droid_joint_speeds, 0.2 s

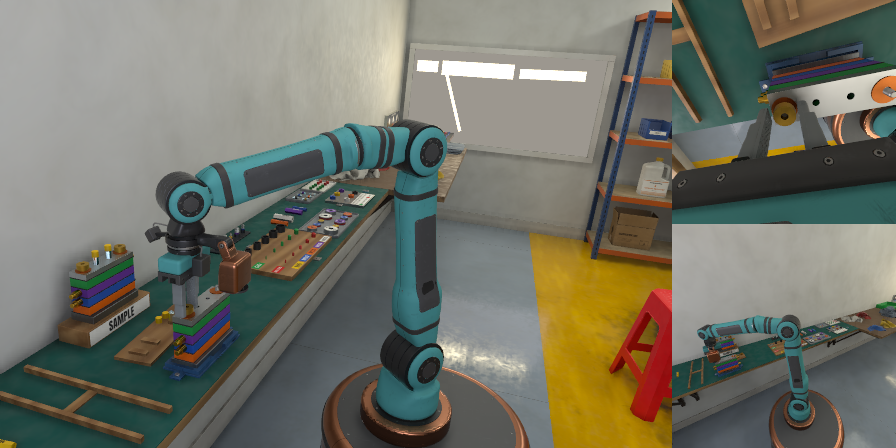R joints -27 3 99 0 78 -131, 615 281 939, 1 0 -100, -37 -93 0, 32. Base. Camera 435 1218 1442, -11 -94 -32, -99 9 6

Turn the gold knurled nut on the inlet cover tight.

[-0.01, 0.00, 0.00, -0.02, 0.02, -1.89, 0.71, 0.000, 0.000, 0.00]
